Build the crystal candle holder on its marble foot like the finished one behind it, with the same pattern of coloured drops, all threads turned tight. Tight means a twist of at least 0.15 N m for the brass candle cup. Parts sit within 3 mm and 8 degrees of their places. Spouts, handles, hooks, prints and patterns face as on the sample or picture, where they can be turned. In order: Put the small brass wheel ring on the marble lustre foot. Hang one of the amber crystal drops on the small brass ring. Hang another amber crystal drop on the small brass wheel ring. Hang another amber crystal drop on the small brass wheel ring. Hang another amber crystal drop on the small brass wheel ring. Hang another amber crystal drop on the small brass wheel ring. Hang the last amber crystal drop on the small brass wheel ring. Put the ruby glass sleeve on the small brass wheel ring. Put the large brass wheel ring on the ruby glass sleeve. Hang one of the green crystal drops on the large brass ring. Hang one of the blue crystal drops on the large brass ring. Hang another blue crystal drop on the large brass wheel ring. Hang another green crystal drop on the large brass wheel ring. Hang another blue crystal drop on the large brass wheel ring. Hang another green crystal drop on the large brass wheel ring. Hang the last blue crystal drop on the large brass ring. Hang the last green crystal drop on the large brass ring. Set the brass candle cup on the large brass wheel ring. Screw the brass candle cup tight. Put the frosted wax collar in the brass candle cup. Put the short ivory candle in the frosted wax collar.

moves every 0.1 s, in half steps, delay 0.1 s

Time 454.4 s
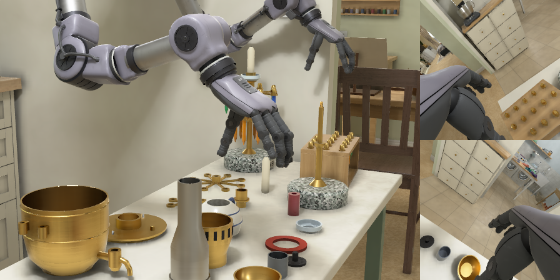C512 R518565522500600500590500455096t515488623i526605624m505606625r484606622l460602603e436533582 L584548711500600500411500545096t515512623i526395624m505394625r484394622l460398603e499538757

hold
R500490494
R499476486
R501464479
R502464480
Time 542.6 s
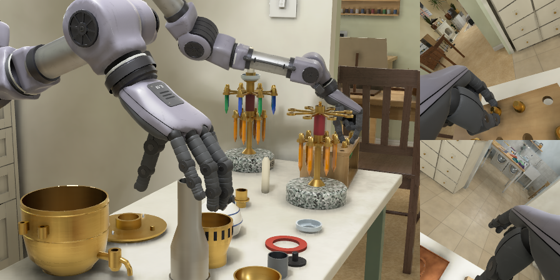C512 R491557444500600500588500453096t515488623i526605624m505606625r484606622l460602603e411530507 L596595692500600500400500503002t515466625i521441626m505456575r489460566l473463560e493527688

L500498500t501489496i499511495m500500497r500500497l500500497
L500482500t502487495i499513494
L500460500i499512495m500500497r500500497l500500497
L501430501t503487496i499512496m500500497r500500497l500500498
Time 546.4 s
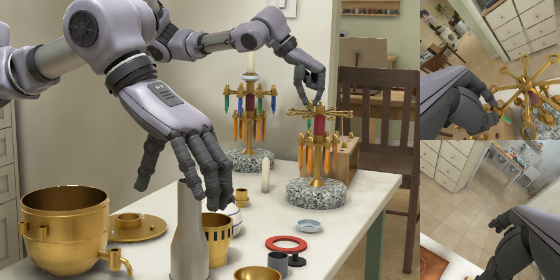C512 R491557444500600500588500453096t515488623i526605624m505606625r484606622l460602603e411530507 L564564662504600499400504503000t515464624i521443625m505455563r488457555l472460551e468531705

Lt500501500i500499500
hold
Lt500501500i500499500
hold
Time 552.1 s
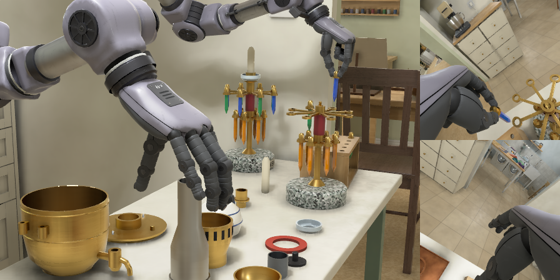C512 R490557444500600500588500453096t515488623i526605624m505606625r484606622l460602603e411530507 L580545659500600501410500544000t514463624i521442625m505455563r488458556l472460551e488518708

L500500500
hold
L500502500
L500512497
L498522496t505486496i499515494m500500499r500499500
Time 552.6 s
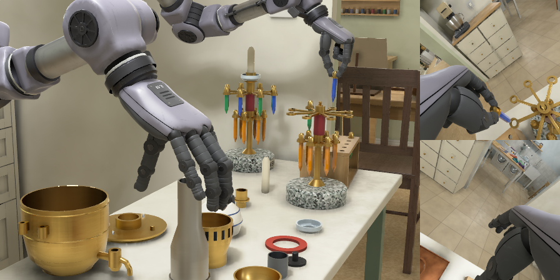C512 R491557444500600500588500453096t515488623i526605624m505606625r484606622l460602603e411530507 L579545659500600500411500545000t514463624i521442625m505455563r488458556l472460551e488518707

L497526497
L499530501
L499538501
L497546500
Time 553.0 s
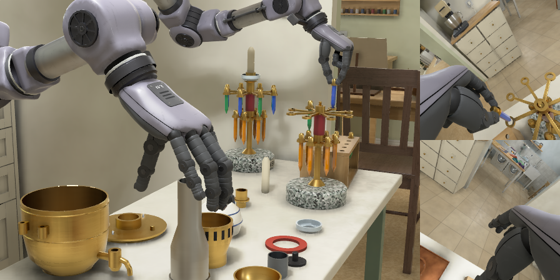C512 R491557445500600500588500453096t515488623i526605624m505606625r484606622l460602603e411530507 L579551658500600500411500545000t515463625i521442625m505455563r488457556l472460551e486521705

L499548501
L499548501
L499536501
L499524501
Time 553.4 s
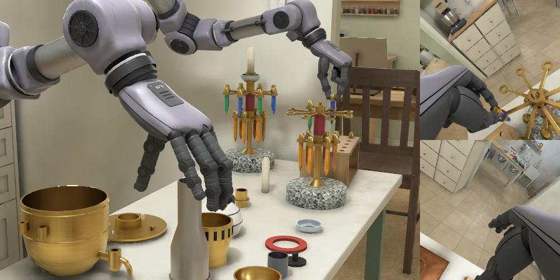C512 R491557444500600500588500453096t515488623i526605624m505606625r484606622l460602603e411530507 L578561659500600500411500545000t515463625i521442625m505455563r488457556l472460551e483526702

L500512500
hold
hold
hold
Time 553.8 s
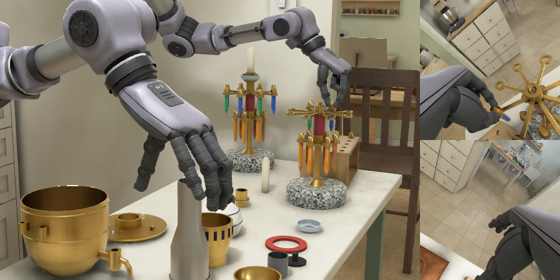C512 R491557444500600500588500453096t515488623i526605624m505606625r484606622l460602603e411530507 L578564659500600500411500545000t515463625i521442625m505455563r488457556l472460551e482527701

Lt502493498i499508498
Lt499500500i500501500
Lt500501500i500499500
hold
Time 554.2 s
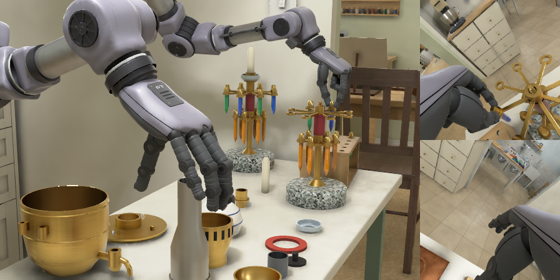C512 R491557444500600500588500453096t515488623i526605624m505606625r484606622l460602603e411530507 L578564659500600500411500545000t515464625i521442626m505455563r488457556l472460551e482527701

Lt501500500i500499500
Lt500501500
Lt500504499i500496499
hold
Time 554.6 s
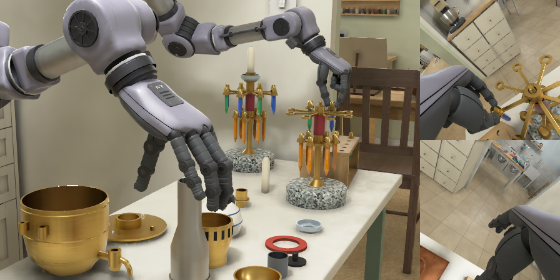C512 R491557444500600500588500453096t515488623i526605624m505606625r484606622l460602603e411530507 L578564659500600500411500545002t515465625i522440626m505455563r488457556l472460551e482527701

Lt500504500i500498500m500501502r500501502l500501502
Lm500501506r500502506l500501504
L500490500t500504500i500497500r500503506l501502505
L499472501500496500500i500497500m500500506r500502507l500501505
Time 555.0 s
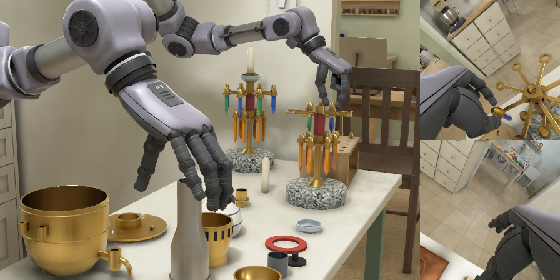C512 R491557444500600500588500453096t515488623i526605624m505606625r484606622l460602603e411530507 L578564659500600500411500545008t514470624i522437626m505456565r488458558l473461553e482527701

L502466510500492500500m500500506l500501504
L507478525500488500500t501501500m500500505r500500503l500500503
L512508543500482500500r500500502
L512542560500474500500
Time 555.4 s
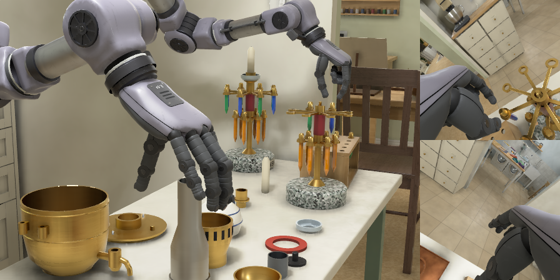C512 R491557444500600500588500453096t515488623i526605624m505606625r484606622l460602603e411530507 L579559661500600501408500540012t515472624i522434626m505456573r489460565l473462559e483524704

L504568572500466500500m500500501
L490580575500464500500
L476584573500464500500
L466582569500466500500
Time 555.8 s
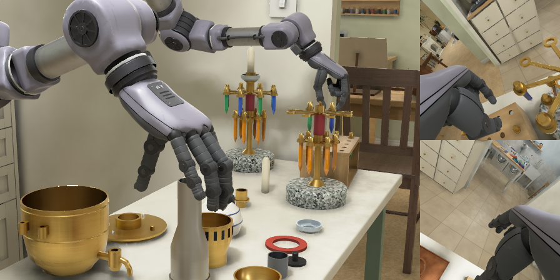C512 R491557444500600500588500453096t515488623i526605624m505606625r484606622l460602603e411530507 L580571675500600500402500518012t515473624i522434626m505456574r489460566l473462559e479524708

L467568556501470499500
L473550541501478499500
L483530525501486499500
hold
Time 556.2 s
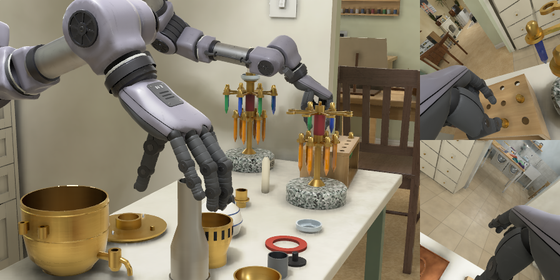C512 R490557444500600500588500453096t515488623i526605624m505606625r484606622l460602603e411530507 L573586688500600500400500497012t515473624i522434626m505456574r489460566l473462559e471526710

L499502501500498500500
hold
L500500500
L500510500
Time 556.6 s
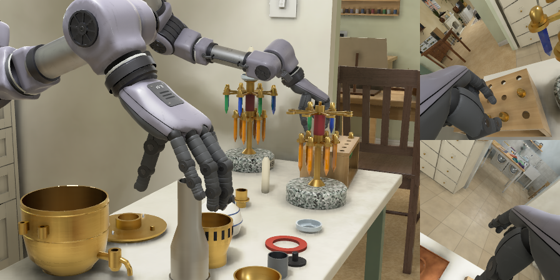C512 R491557444500600500588500453096t515488623i526605624m505606625r484606622l460602603e411530507 L572587689500600500400500494012t515473624i522434626m505456574r489460566l473462559e470526710

L500528500
L501538499t500497500i500503500
L501534499t500495500i500505500
L501522501
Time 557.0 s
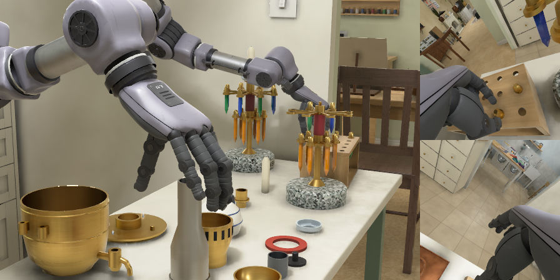C512 R491557444500600500588500453096t515488623i526605624m505606625r484606622l460602603e411530507 L573594689500600500400500494009t515470624i522437626m505456574r489460566l473462559e470530706

L500512500t500496500i500505500
Lt500496500i500505500
L500500500t500496500i500505500
Lt500496500i500506500
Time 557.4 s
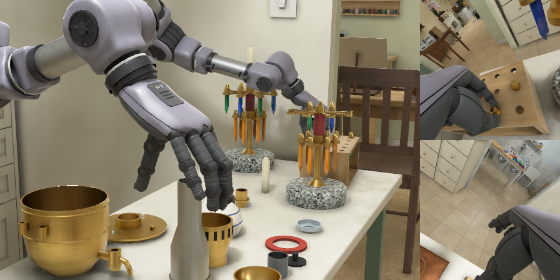C512 R491557444500600500588500453096t515488623i526605624m505606625r484606622l460602603e411530507 L573595689500600500400500494002t515466624i521441626m505456574r489460566l473462559e470530704

Lt500497499i500504498
Lt501492497i499509496m500500497r500500498l500500498
L500492500t502486495i499513494r500500497
L500476500m500500497l500500497
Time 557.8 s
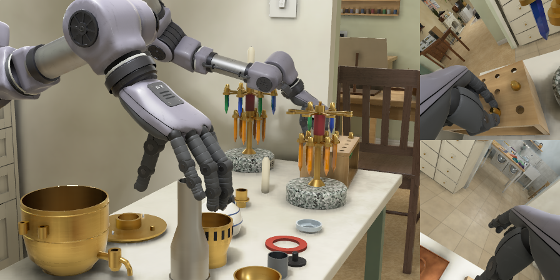C512 R490557444500600500588500453096t515488623i526605624m505606625r484606622l460602603e411530507 L573595689500600500400500494000t514465624i521444625m505456573r489460565l473462558e470530704

L501454501i499513495m500500497r500500497
L500432500m500500497r500500497l500500498
L499418499500498500500t504487496m500500497l500500498
L493420496m500500497r500500497l500500498
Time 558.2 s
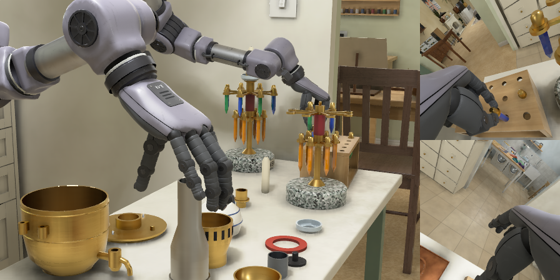C512 R491557444500600500588500453096t515488623i526605624m505606625r484606622l460602603e411530507 L573584689500600500400500494000t513465624i521444625m505456569r489460561l473462556e470525711

L478424485500498500500
L461428472499496501500m500500497r500499497l500499498
L446434458499496501500
L437440453500496500500m500500497r500499498l500499498
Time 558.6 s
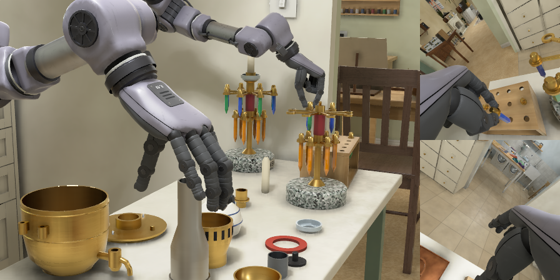C512 R490557444500600500588500453096t515488623i526605624m505606625r484606622l460602603e411530507 L566568685500600500400500491000t514464624i521444625m505456566r488459558l473462553e471512723

L436446449
L440448441499498501500
L454456447499496501500m500499499r500499499l500499499e499506499
L470464450e463616460
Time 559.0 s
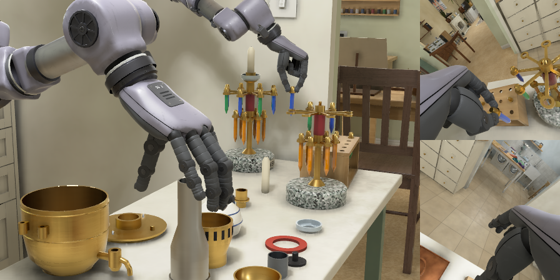C512 R491557445500600500588500453096t515488623i526605624m505606625r484606622l460602603e411530507 L554556674501600501401501489000t514464624i521444625m505456563r488459557l473461552e475491733

L481470450499498501500
L494470448500498500500
L506466440500496500500
L515472437
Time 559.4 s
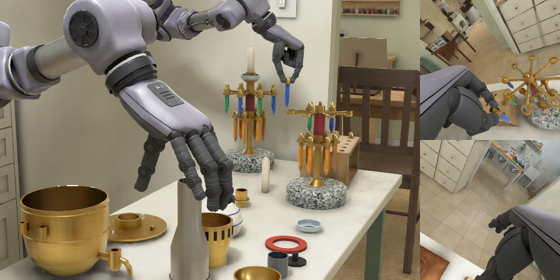C512 R491557445500600500588500453096t515488623i526605624m505606625r484606622l460602603e411530507 L550549663501600500401501486000t514464624i521444625m505455563r488458556l472460551e468518719

L518480451t505487496r500499500
L515490473501500501500
L507496490
hold
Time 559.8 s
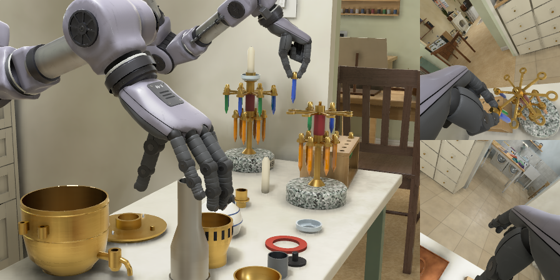C512 R490557444500600500588500453096t515488623i526605624m505606625r484606622l460602603e411530507 L553545654500600500401500486000t515465624i521444625m505455563r488457556l472460551e470537693

hold
L500502500
hold
hold
L500510500
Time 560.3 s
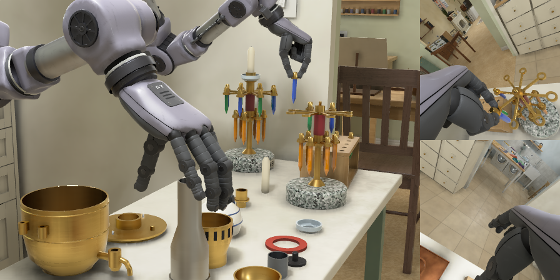C512 R490557444500600500588500453096t515488623i526605624m505606625r484606622l460602603e411530507 L553545654500600500401500486000t515465624i521444625m505455563r488457556l472460551e470538691

L500522500
L500528500
L500530500
L500538500
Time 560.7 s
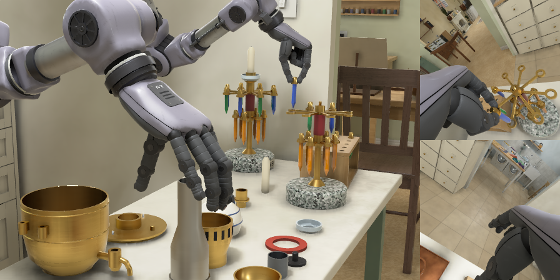C512 R490557444500600500588500453096t515488623i526605624m505606625r484606622l460602603e411530507 L553549654500600500401500486000t515465624i521444625m505455563r488457556l472460551e468539690

L499546499
L499548499
L497546500
L497536500
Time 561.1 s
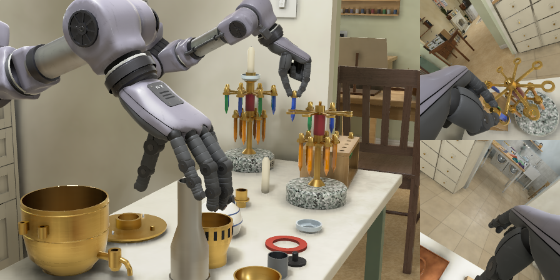C512 R490557444500600500588500453096t515488623i526605624m505606625r484606622l460602603e411530507 L553558654500600500401500486000t515464624i521444625m505455563r488457556l472460551e463541688

L500524500
L500512500
hold
hold
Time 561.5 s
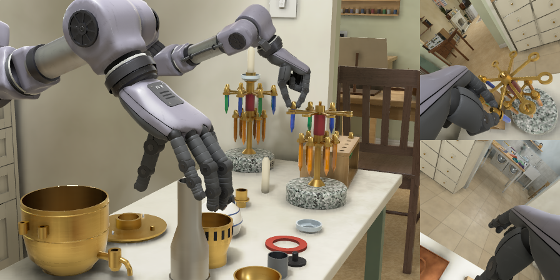C512 R491557444500600500588500453096t515488623i526605624m505606625r484606622l460602603e411530507 L553564654500600500401500486000t515465624i521444625m505455563r488457556l472460551e460542687

hold
Lt502493498i499507497
Lt500501500i500501500
Li500499500
hold
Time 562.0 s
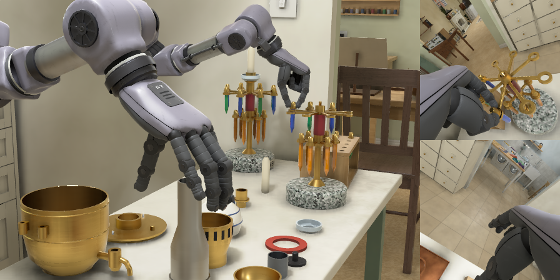C512 R491557444500600500588500453096t515488623i526605624m505606625r484606622l460602603e411530507 L553564654500600500401500486002t514466624i521443626m505455563r488457556l472460551e460542687

Lt501500500i500499500
Lt500501500i500499500
Lt500503500i500497500
hold
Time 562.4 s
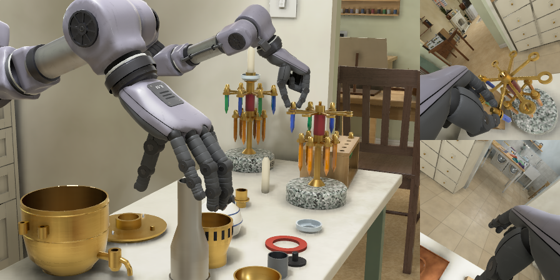C512 R491557444500600500588500453096t515488623i526605624m505606625r484606622l460602603e411530507 L553564654500600500401500486004t515467624i521441626m505455563r488457556l472460551e460542687

Lm500501502r500501502l500501502
Li500499500m500501506r500502506l500501504
L500492500t500502500i500497500m500502507r500503507l500501504
L500474500t501503500i501496500m500501507r500502506l500501505
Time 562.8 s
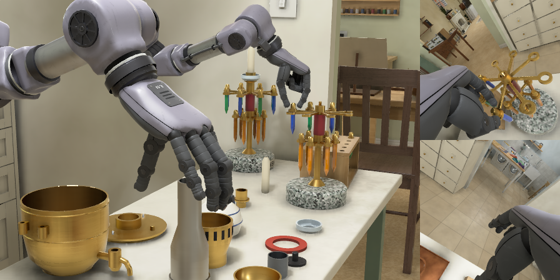C512 R491557444500600500588500453096t515488623i526605624m505606625r484606622l460602603e411530507 L553564654500600500401500486006t514469624i522439626m505456566r488459560l473461554e460542687

L502464510500498500500m500500506r500501504l500501504
L503464530r500500503l500501504
L503480555500498500500t500501500
L504504580500498500500
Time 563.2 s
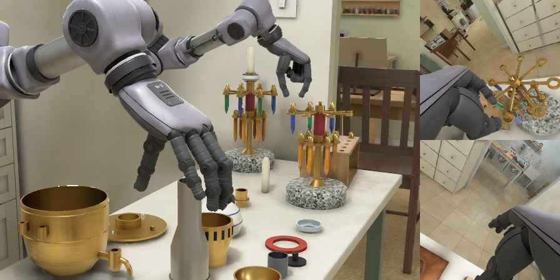C512 R491557444500600500588500453096t515488623i526605624m505606625r484606622l460602603e411530507 L553557658500600500401500485011t515472624i522435626m505457573r489460565l473462559e463539694

L513522589500498500500
L527532588500498500500
L544538579
L557542577500496500500
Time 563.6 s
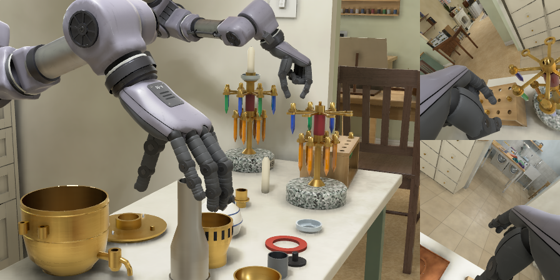C512 R491557445500600500588500453096t515488623i526605624m505606625r484606622l460602603e411530507 L557562676500600500401500483011t515472624i522435626m505457574r489460566l473463560e467515722

L568544571
L576544562500496500500
L579542556
L581542556501498499500
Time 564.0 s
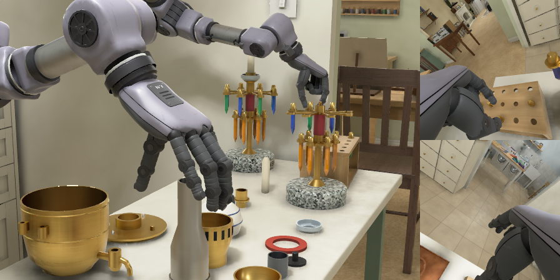C512 R490557444500600500588500453096t515488623i526605624m505606625r484606622l460602603e411530507 L572571691499600500402499480011t515472624i522435626m505457574r489460566l473463560e472514720

L583544558501496499500
L581542554
L578542551501498499500
L577540549501498499500
